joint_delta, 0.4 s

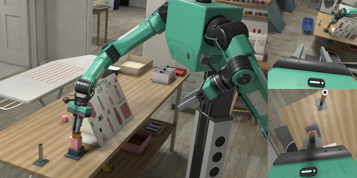R joints 48 23 -74 81 -134 67 23, 621 -70 142, 22 14 -96, 54 -84 0, 18. L joints -13 43 50 125 -88 98 -33, 397 477 491, 54 -50 -68, -68 -74 0, 60. Torso joints 898. Camera 976 1333 923, -39 -85 -36, -92 39 7

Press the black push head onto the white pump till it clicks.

R506504502516504515506490 L499499504502502502500500
